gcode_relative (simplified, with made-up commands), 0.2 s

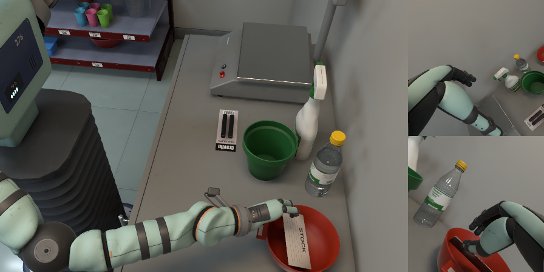R 716 -165 95, 53 36 -77, 79 13 60, 20, tips 13 23 104, 17 56 106, 3 56 105. L 518 162 567, 0 0 -100, -100 0 0, 81, tips 13 10 103, 18 -89 104, 3 -90 105. Camera 593 -580 820, -9 65 -76, 99 14 0

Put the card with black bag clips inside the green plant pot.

T1 G91 G1 X-4.0 Y-1.8 Z23.5 A0.0 B0.0 C0.0 S19.7
